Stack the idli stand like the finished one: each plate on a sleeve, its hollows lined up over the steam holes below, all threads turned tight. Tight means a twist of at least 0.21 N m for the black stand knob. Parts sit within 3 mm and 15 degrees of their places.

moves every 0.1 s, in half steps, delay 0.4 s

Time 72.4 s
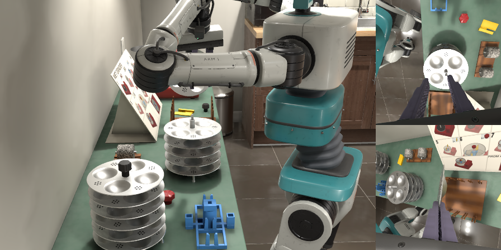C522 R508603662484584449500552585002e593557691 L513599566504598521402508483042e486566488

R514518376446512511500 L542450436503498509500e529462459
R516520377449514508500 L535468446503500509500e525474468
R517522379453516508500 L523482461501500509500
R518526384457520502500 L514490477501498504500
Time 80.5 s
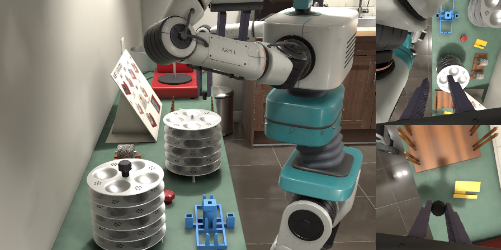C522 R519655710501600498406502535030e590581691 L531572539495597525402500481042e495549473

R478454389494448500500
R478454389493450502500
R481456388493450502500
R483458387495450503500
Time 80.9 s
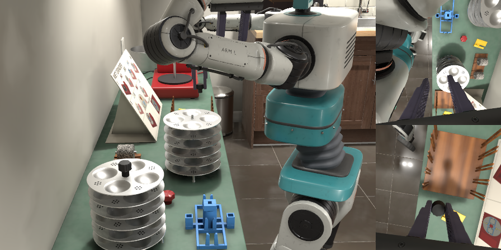C522 R513642689503600494400503492030e586576690 L531572539495597525402500481042e495549474

R485460387494450504500
R488462386494450504500
R488460386496450505500
R490460385498450506500e451478463
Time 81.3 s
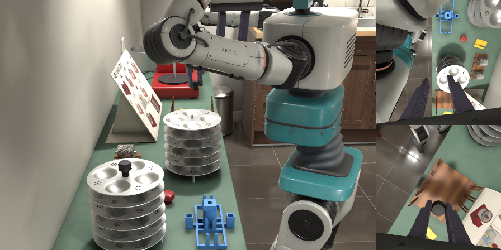C522 R509632664505600492411501454030e578573687 L531572539495597525402500481042e495549474

R495464384498450506500e453474459
R496464385497448508500e449478451
R498466386497448508500
R499468384498446506500
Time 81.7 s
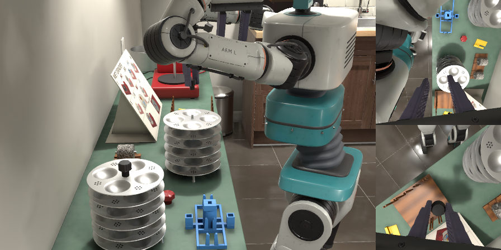C522 R506623640505599491435497424030e568570680 L531572539495597525402500481042e495549474

R501474384500444506500
R503482391501442509500
R504494400503442509500
R503508417504444506500
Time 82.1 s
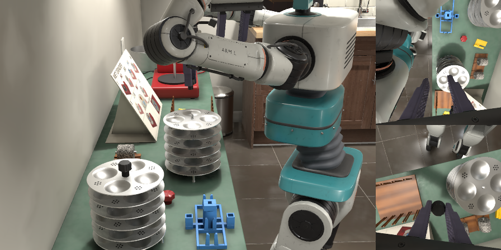C522 R505615614503600492469493405030e556565670 L531572539495597525402500481042e495549474

R501522435505450504500
R501536458506462502500
R501542479506472502500
R500536494502486501500
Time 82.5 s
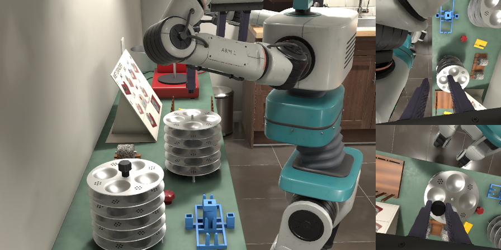C522 R506611591501600495512495401030e546562654 L531572539495597525402500481042e495549474

R501528498500496500500
R500514500
hold
hold
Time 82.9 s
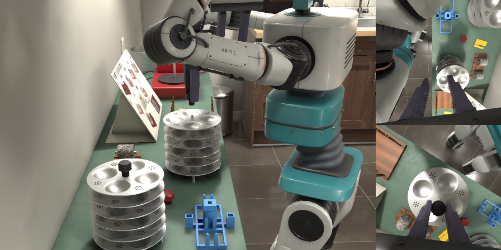C522 R506618581500600500542500409030e542564645 L531572539495597525402500481042e495549474

R501510503
R501520503
R501524503
R500520500
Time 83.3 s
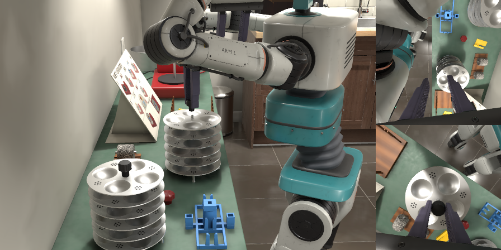C522 R506622580500600500544500410030e542566645 L531572539495597525402500481042e495549474

R500516500
R500514500500508500500
R500510500500548500500
R500504500500594500500
